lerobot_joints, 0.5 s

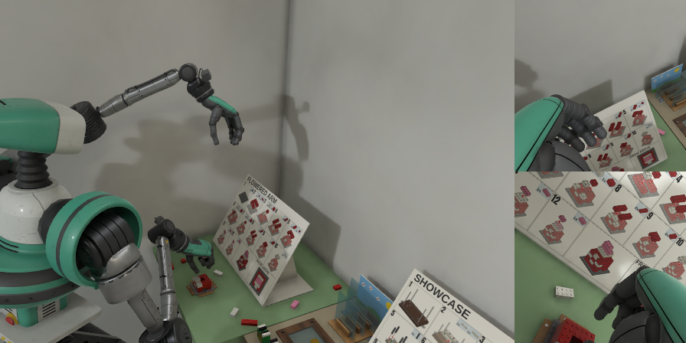R joints 13 24 -35 126 -17 -99 64, 438 -157 78, 13 -5 -99, 85 -50 14, 13, tips 15 27 125, 15 67 126, 6 43 73, -10 40 66, -21 40 59. L joints 125 -11 -81 36 111 -79 26, 510 -197 499, -27 -22 -94, -82 57 10, 45, tips 15 -17 124, 21 -77 125, 4 -77 125, -13 -77 122, -28 -80 109. Torso joints 267. Base. Camera -427 -862 878, 79 47 -38, 52 -85 3
{"right_j1.pos": 12.9, "right_j2.pos": 24.2, "right_j3.pos": -35.0, "right_j4.pos": 126.4, "right_j5.pos": -17.4, "right_j6.pos": -98.8, "right_j7.pos": 64.4, "right_grip.pos": 14, "right_thumb_x.pos": 15.2, "right_thumb_y.pos": 27.0, "right_thumb_z.pos": 124.7, "right_index_x.pos": 15.3, "right_index_y.pos": 67.2, "right_index_z.pos": 126.0, "right_middle_x.pos": 5.9, "right_middle_y.pos": 43.2, "right_middle_z.pos": 73.3, "right_ring_x.pos": -10.3, "right_ring_y.pos": 40.4, "right_ring_z.pos": 65.5, "right_little_x.pos": -21.2, "right_little_y.pos": 39.6, "right_little_z.pos": 58.8, "left_j1.pos": 124.7, "left_j2.pos": -11.4, "left_j3.pos": -81.3, "left_j4.pos": 35.6, "left_j5.pos": 111.4, "left_j6.pos": -78.7, "left_j7.pos": 26.0, "left_grip.pos": 47, "left_thumb_x.pos": 15.2, "left_thumb_y.pos": -17.1, "left_thumb_z.pos": 124.3, "left_index_x.pos": 20.8, "left_index_y.pos": -77.1, "left_index_z.pos": 124.9, "left_middle_x.pos": 3.7, "left_middle_y.pos": -76.8, "left_middle_z.pos": 125.0, "left_ring_x.pos": -12.9, "left_ring_y.pos": -77.4, "left_ring_z.pos": 121.7, "left_little_x.pos": -27.9, "left_little_y.pos": -79.6, "left_little_z.pos": 109.4, "t1.pos": 267.2, "forward.pos": 0.0, "left.pos": 0.0, "turn_left.pos": 0.0}

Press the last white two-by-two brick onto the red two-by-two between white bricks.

{"right_j1.pos": 11.2, "right_j2.pos": 24.4, "right_j3.pos": -36.3, "right_j4.pos": 123.2, "right_j5.pos": -19.4, "right_j6.pos": -94.9, "right_j7.pos": 66.6, "right_grip.pos": 14, "right_thumb_x.pos": 15.1, "right_thumb_y.pos": 27.1, "right_thumb_z.pos": 124.7, "right_index_x.pos": 15.1, "right_index_y.pos": 67.0, "right_index_z.pos": 126.0, "right_middle_x.pos": 5.7, "right_middle_y.pos": 43.4, "right_middle_z.pos": 73.6, "right_ring_x.pos": -10.3, "right_ring_y.pos": 40.4, "right_ring_z.pos": 65.6, "right_little_x.pos": -21.3, "right_little_y.pos": 38.6, "right_little_z.pos": 59.8, "left_j1.pos": 124.7, "left_j2.pos": -12.0, "left_j3.pos": -81.3, "left_j4.pos": 34.4, "left_j5.pos": 111.5, "left_j6.pos": -78.9, "left_j7.pos": 25.5, "left_grip.pos": 47, "left_thumb_x.pos": 15.1, "left_thumb_y.pos": -17.2, "left_thumb_z.pos": 124.3, "left_index_x.pos": 20.8, "left_index_y.pos": -77.6, "left_index_z.pos": 124.8, "left_middle_x.pos": 3.7, "left_middle_y.pos": -76.7, "left_middle_z.pos": 124.9, "left_ring_x.pos": -12.9, "left_ring_y.pos": -77.4, "left_ring_z.pos": 121.6, "left_little_x.pos": -28.0, "left_little_y.pos": -79.3, "left_little_z.pos": 109.3, "t1.pos": 267.2, "forward.pos": 0.1, "left.pos": 0.0, "turn_left.pos": 0.0}
